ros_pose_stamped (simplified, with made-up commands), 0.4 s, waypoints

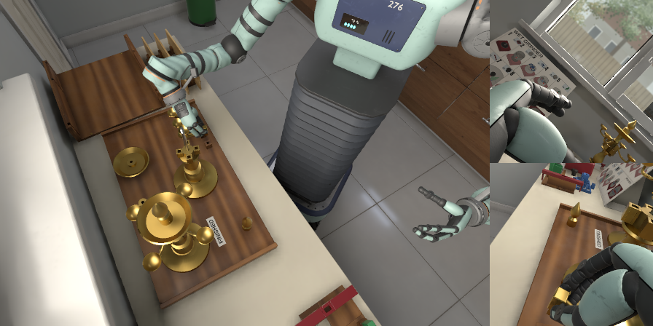R 427 -298 114, -32 30 -90, 73 69 -3, 6, tips 12 29 104, 18 49 105, 4 45 105. L 415 291 250, 17 -98 9, -98 -18 -9, 81, tips 13 10 103, 18 -89 104, 3 -89 105. Camera 807 70 829, -43 -24 -87, -53 85 2
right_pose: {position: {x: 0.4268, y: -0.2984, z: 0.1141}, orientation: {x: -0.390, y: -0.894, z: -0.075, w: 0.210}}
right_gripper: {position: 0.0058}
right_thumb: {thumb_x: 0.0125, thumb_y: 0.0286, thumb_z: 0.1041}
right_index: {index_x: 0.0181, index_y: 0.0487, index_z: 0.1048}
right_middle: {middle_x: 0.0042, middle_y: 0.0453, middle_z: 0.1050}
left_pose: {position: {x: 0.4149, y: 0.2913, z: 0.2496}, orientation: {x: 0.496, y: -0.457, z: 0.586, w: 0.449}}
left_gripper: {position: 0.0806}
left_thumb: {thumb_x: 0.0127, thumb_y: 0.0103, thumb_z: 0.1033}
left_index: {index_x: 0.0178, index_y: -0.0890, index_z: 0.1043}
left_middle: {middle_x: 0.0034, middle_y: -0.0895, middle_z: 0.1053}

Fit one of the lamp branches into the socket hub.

right_pose: {position: {x: 0.4298, y: -0.2974, z: 0.1487}, orientation: {x: -0.518, y: -0.823, z: -0.102, w: 0.210}}
right_gripper: {position: 0.0000}
right_thumb: {thumb_x: 0.0154, thumb_y: 0.0426, thumb_z: 0.1001}
right_index: {index_x: 0.0173, index_y: 0.0394, index_z: 0.1011}
right_middle: {middle_x: 0.0042, middle_y: 0.0402, middle_z: 0.1023}
left_pose: {position: {x: 0.4150, y: 0.2913, z: 0.2496}, orientation: {x: 0.497, y: -0.456, z: 0.586, w: 0.449}}
